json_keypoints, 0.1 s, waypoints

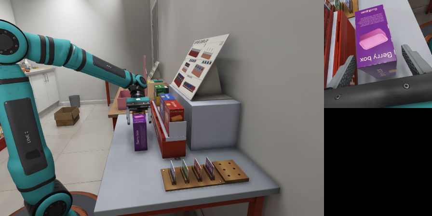R 398 219 102, 17 -77 -62, -98 -22 0, 85. Camera 563 -544 399, -8 95 -29, 100 7 -2
{"arm": {"points": [377.3, 311.1, 176.1, 449.4, 230.4, 102.2, 346.6, 207.5, 102.1]}}

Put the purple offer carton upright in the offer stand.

{"arm": {"points": [377.6, 311.3, 176.0, 430.5, 226.3, 102.0, 365.8, 211.9, 101.9]}}
